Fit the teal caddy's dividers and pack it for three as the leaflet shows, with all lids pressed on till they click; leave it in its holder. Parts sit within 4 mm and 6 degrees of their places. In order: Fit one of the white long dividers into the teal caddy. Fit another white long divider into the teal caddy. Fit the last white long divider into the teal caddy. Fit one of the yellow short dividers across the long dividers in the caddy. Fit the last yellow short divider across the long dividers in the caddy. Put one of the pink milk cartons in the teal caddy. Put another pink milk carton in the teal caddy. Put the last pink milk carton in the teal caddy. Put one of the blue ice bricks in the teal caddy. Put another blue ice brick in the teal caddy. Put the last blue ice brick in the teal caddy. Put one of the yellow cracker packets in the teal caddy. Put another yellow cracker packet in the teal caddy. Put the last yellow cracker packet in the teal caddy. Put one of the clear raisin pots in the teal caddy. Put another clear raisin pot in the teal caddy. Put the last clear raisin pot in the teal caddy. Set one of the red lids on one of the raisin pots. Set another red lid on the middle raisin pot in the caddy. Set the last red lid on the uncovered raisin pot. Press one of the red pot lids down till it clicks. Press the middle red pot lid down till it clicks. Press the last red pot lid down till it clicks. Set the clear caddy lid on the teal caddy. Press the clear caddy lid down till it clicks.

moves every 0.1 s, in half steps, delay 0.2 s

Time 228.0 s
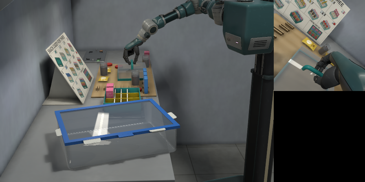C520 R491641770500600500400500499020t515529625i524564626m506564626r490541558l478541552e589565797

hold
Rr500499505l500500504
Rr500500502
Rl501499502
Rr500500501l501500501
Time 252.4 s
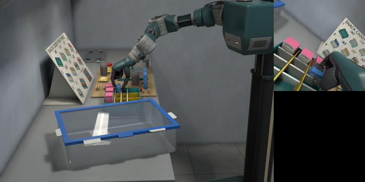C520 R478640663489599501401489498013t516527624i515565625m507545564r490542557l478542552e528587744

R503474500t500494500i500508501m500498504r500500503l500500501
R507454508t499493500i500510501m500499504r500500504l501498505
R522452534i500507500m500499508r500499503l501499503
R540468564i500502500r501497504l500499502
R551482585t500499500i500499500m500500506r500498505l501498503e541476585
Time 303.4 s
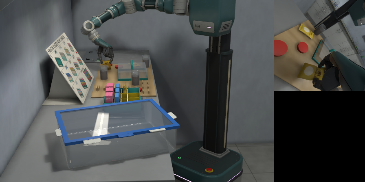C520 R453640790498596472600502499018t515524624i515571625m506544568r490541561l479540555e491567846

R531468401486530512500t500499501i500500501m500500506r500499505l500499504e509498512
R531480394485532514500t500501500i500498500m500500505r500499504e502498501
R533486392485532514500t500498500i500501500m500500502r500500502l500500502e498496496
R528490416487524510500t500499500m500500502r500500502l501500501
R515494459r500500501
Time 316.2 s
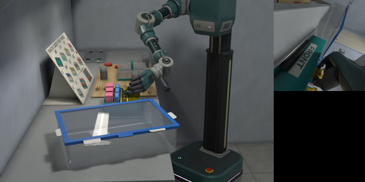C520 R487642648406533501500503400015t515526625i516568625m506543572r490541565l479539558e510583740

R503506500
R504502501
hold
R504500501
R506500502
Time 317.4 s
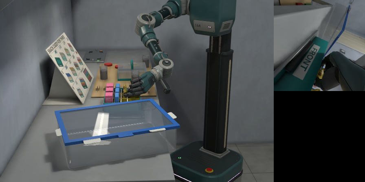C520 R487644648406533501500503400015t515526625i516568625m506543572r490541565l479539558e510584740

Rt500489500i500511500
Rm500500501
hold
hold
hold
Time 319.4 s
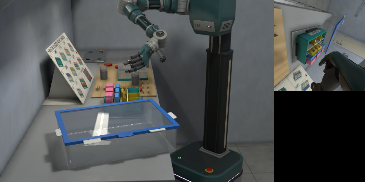C520 R486624686408539497513524404036t515512624i515582625m506544574r490541566l479539559e487561768

R478488611519484492500e478468633
R484490612520482490500e488484643
R488492613520478487500e500506662
R492494611518474486500e515526671
R497496608518472486500e531536670
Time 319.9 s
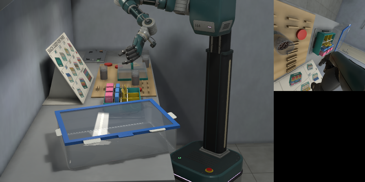C520 R481621715412546490530538412036t515512624i515582625m506544574r490541566l479539559e481553801

R502498601519470484500e545538658
R504502595518470483500
R507504588515470484500
R509506582515470484500
R510506580515470484500
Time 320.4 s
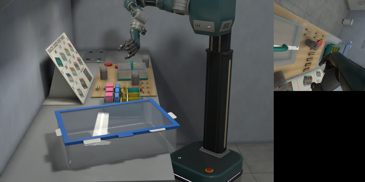C520 R481621742424561476557544430036t515512624i515582625m506544574r490541566l479539559e490561843

R510508577514470481500
R512508578514470481500
R512508578514470481500
R512508578516468482500
R510508577516468482500
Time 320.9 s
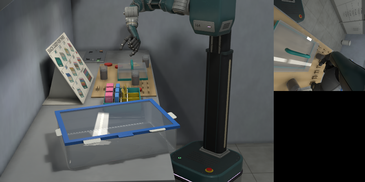C520 R484623762443574465580540455036t515512624i515582625m506544574r490541566l479539559e506572864

R510508577516470482500
R512508578514470481500
R512508578516470482500
R510508577516468482500
R511508576516468482500
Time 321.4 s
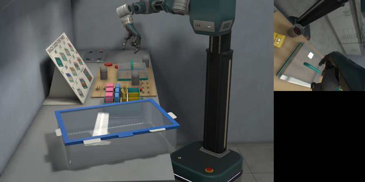C520 R489626785469587461595528487036t515512624i515582625m506544574r490541566l479539559e517577873

R511508576516470482500
R510510577516470482500e506502502
R510512577516468482500e506500505
R510526574516468482500e500498500
R509544572516472482500e496484499
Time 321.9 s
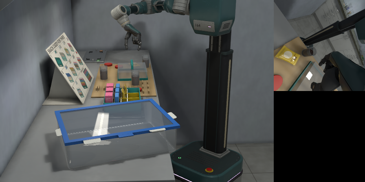C520 R492628803492594466598514515036t515512624i515582625m506544574r490541566l479539559e520577875

R508572553512478487500e488472496
R505588534509486492500e478476489
R504576515e478490486
R501550506503498500500
R502526501
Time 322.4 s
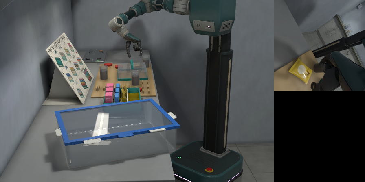C520 R495645817509596474594500535036t515512624i515582625m506544574r490541566l479539559e518573874

R503512500
hold
hold
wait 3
R501498498
hold
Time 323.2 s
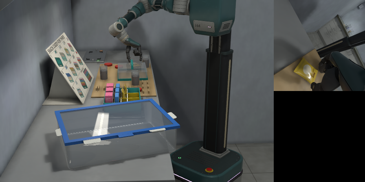C520 R495650817509596475594500535036t515512624i515582625m506544574r490541566l479539559e516573873

hold
R501500498
hold
R501502498
R501512498
R500526500502500501500
R502532501
R503528500
R503520500
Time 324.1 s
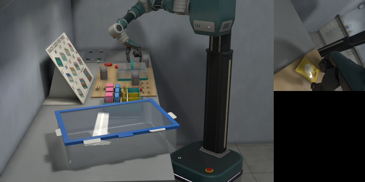C520 R494654817509597476594500535036t515512624i515582625m506544574r490541566l479539559e513572871

R503514500
hold
hold
hold
R501506498t500506500i500494500
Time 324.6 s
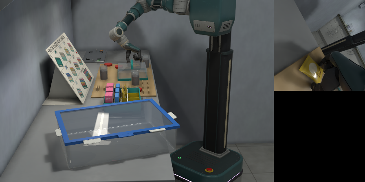C520 R494657817509597476594500535036t515512624i515582625m506544574r490541566l479539559e512572870

Rt500512500i500489500
Rt501505500i501496500m500500499
Rt501505500i501495500m500500497r500500498l500500498
Rt502504500i502495500r500500497
Ri501495500m500500497l501500497
Rm500500497r500500497l501501498
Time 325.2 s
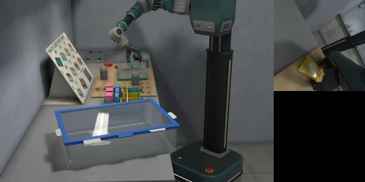C520 R494657817509597476594500535030t514516624i514578625m506544572r490541565l478539558e512572870

hold
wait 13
R501502498
R501500498
Rt501505499i501495499m500500499r500501499l500500499
R503500500t501505499i501495499
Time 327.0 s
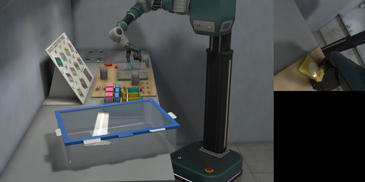C520 R494657817509597476594500535028t514518625i515576625m506544569r490541561l479540556e512572870

hold
hold
Rt501503500i500498500
hold
Ri500498500
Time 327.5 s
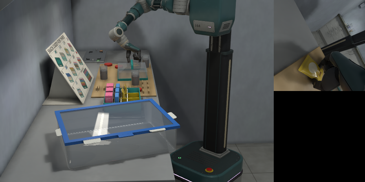C520 R494657817509597476594500535021t515522624i515572625m506544568r490541560l479540555e512572870

Rt500503500i500498500
Ri500498500
Ri500498500
Rt500503500i500497500
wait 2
Rt500503500i500497500
R502496501t500502500i500499500m500500501r500500501
R498476509m500500502l500500501
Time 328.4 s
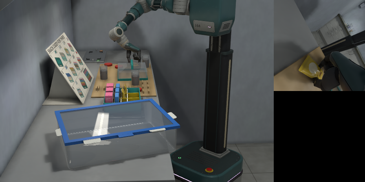C520 R494657817509597476594501535016t515525624i515568625m506544568r490541560l479540555e512572870

R496450515t501500500r500499502l500500502
R493422520500502500500m500500503r500499503l500499502
R491402518499504502500l500499502
R489394504496508502500m500500503
R491396486495512504500
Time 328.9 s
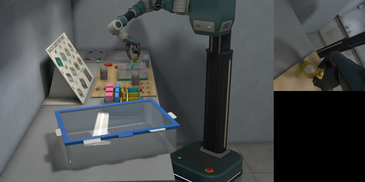C520 R492642821508596475594501534015t515526624i515568625m507543571r491540563l478539557e520572875

R492410454491518506500r499500501l501500501
R494430424490526507500
R497454403487528508500
R500474393486530509500
R503490388486530509500
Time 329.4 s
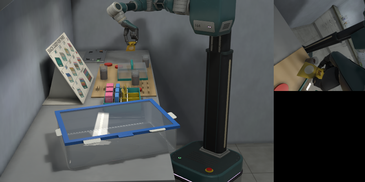C520 R490622810498595468598508518015t516526624i515568625m507543573r490540565l479539559e521573876

R505498386484530508500
R506502388484528508500
R505502389483528510500
R506500388483528510500
R506500388484530511500
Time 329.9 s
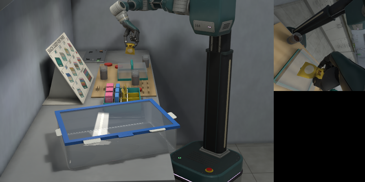C520 R489620780481589459598516491015t516526624i515568625m507543573r490540565l479539559e512571870

R506502388484530511500
R506502388483528510500
R506502388484528508500
R505502386486530509500
R505502386484530511500e452484424
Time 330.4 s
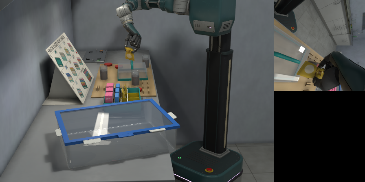C520 R488620748461581456589522460015t516526624i515568625m507543573r490540565l479539559e497567855

R507500386483528510500e452482414
R509500387483528510500
R509502387484528511500
R509500387484528511500
R509500384484528511500
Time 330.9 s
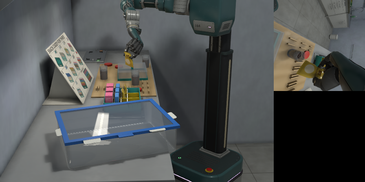C520 R488620718443571459573522436015t516526624i515568625m507543573r490540565l479539559e484564830

R509500384483528510500
R509500384483528510500
R507500386484530511500
R509500384484530511500
R507500383484528511500e523534375
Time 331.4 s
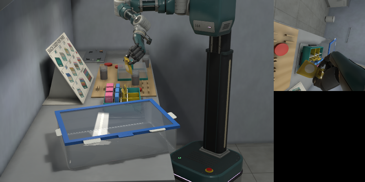C520 R488620692429562467554518418015t516526624i515568625m507543573r490540565l479539559e480568804

R506502385484528511500e534526373
R506500385484528511500
R509502384484528511500
R507498383484528511500
R506502385486528512500
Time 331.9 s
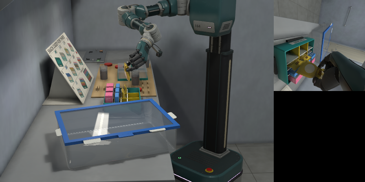C520 R488620662417553480529510405015t516526624i515568625m507543573r490540565l479539559e486576771

R505506386486528512500
R505514396487526510500e609520394
R507526430490516507500e586518427
R505534469495506504500
R502530494
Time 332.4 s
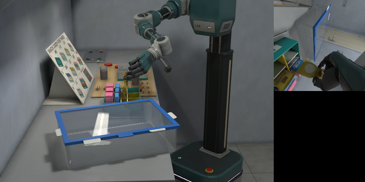C520 R488622634411545497504501400015t516526624i515568625m507543573r490540565l479539559e509583741

R500516500499500502500
R503506500
hold
hold
hold
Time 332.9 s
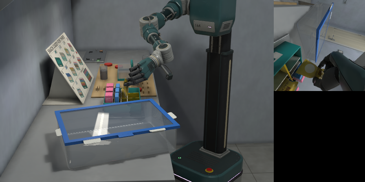C520 R488627631410544498502500400015t516526624i515568625m507543573r490540565l479539559e516586736

hold
hold
R502500504
hold
hold
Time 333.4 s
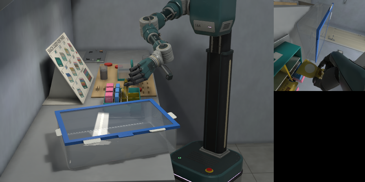C520 R488627632410544498503500400015t516526624i515568625m507543573r490540565l479539559e516586736

hold
R502502501504500505500
R502508501508500509500e516512492
R502510501510500510500e519518492
R500508503510500510500e516516495
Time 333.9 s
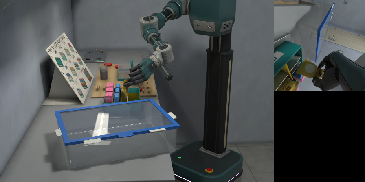C520 R488628632409542498503502400015t516526624i515568625m507543573r490540565l479539559e516586736

hold
R503504502
R502514501
R500530500
R500540500
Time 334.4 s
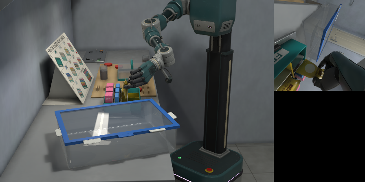C520 R488630632407537501502507400015t516526624i515568625m507543573r490540565l479539559e518589735

R500542503
R499536502
R502528501
R502516501
R500508503
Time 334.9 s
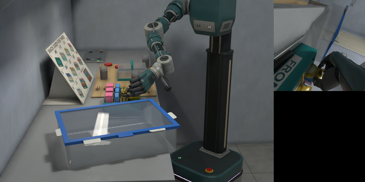C520 R487640632407537501502507400015t516526624i515568625m507543573r490540565l479539559e522594734

hold
hold
hold
hold
hold
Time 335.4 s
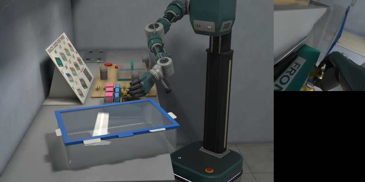C520 R487642632407537501502507400015t516526624i515568625m507543573r490540565l479539559e523595734

hold
hold
hold
hold
hold
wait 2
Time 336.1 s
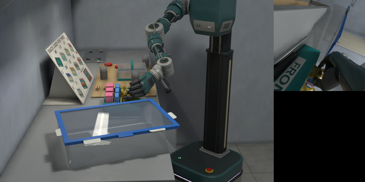C520 R487642632407537501502507400015t516526624i515568625m507543573r490540565l479539559e523595734

R502506501
R500512500
R502512501
R502506501
R503502502
hold
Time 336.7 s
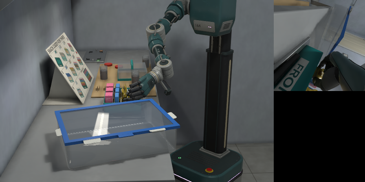C520 R487644632407537501502507400015t516526624i515568625m507543573r490540565l479539559e525596734

R506498502
hold
hold
hold
hold
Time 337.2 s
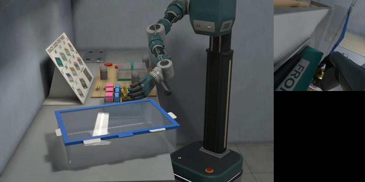C520 R487644632407537501502507400016t516526624i515568625m507543573r490540565l479539559e525597734

Rt500499500i500501500
Rt500495500i500505500m500500501r500500501
Rt500490500i500510500l500500501
Rt500489500i500510500m500500501
hold
Ri500505500
Ri500504501
hold
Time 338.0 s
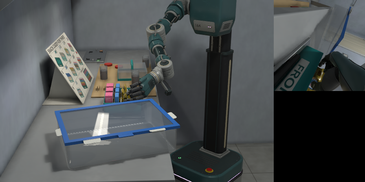C520 R487644632407537501502507400033t515514624i515579625m507543574r490540566l479539560e525597734

hold
Ri500501500
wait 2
R518478503i500500499
R530458510500500497500
R527452537500500487500i500499500e439474529
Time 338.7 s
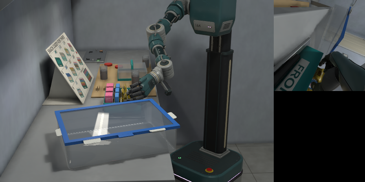C520 R488643632407537501502507400035t515513624i515582626m507543574r490540566l479539560e524596734

R510462570502500477500e411478556
R496468592503498470500e400484578
R488476603503498462500i500499500
R485480608503500460500
R483482610503500460500
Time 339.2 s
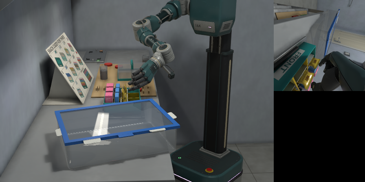C520 R491634649417556499506507400034t515513624i515581626m507543574r490540566l479539560e502591750

R485482608504500461500
R485482608504498461500e445484608
R485482608503498460500e452480611
R485482608503500460500
R485484608503500460500
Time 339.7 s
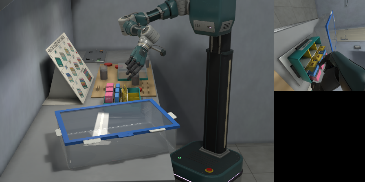C520 R488630675439579499510506401034t515513624i515580625m507543574r490540566l479539560e488590773

R484484605503498460500
R483484607504498458500
R483484607505498459500
R484484605503500460500
R485486604503500460500
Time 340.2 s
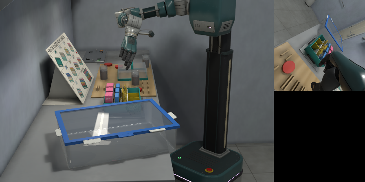C520 R485626706474597499513503401034t515513624i515580625m507543574r490540566l479539560e481584811

R487496585502498467500
R491508556501498478500
R496514529501500488500
R499510514502500494500
hold
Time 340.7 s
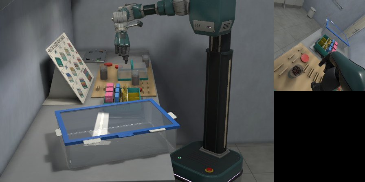C520 R483626725498600500515500401034t515513624i515580625m507543574r490540566l479539560e485581829

hold
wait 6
Rt500496501i501505501m499500507
Rt499488501i504514501m499505525
Rt500480500i506518500m499529545
Rt500480498i506516499m497552542
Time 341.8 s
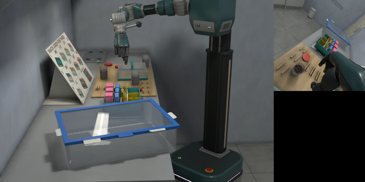C520 R483627726499600500515500401035t515512625i515581626m506543575r490540566l479539560e485581830

Rt500486497i505511498m498552526
Ri503507498m503534506
Ri502504499m503518500
Rt500499500
hold
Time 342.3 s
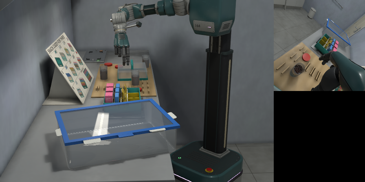C520 R483627726499600500515500401096t515489623i523603625m504598626r490540566l479539560e485581830

B500501499
B501507493
R504498498 B503518482
B506530469
R508498496500500500500 B509541458
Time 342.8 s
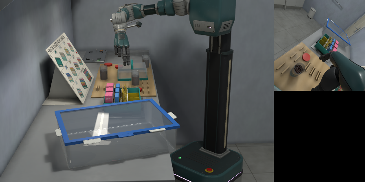C520 R483627726499600500514500401096t515488623i524606624m506606625r490540566l479539560e488581830

B512550449
B514557442
B515562436
B516565433
B516565433
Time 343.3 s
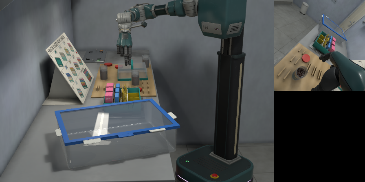C520 R487627726499600500499500400096t515488623i524606624m506606625r490540566l479539560e506581828

B515563435
R500500500 B514558439
B512552446
B510544454
B508534464
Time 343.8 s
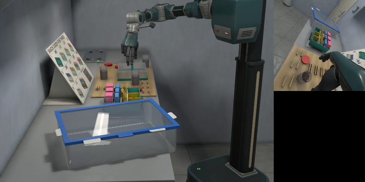C520 R494627726500600500473500404096t515488623i524606624m506606625r490540566l479539560e541581819

B505523476
B502511489
hold
hold
hold
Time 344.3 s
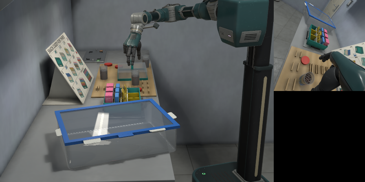C520 R496627725500600500463500407096t515488623i524606624m506606625r490540566l479539560e550581815

hold
hold
hold
hold
R502506501500504500500t500501501i500499501m500499500
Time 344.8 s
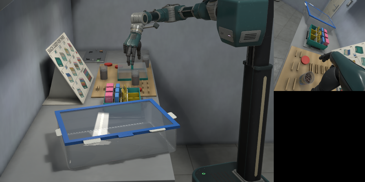C520 R496627726500600500464500407096t515488623i524606624m506606625r490540566l479539560e550581815

R500514503500510500500t500506502i500493501m500493500
R502520504500514500500t500512502i500488501m500488500
R502520504500514500500t500512501i500486501m500488500
R501520506500514500500t500511500i500488500m500488500
R499518504500514500500t500508499i500496500m500495500
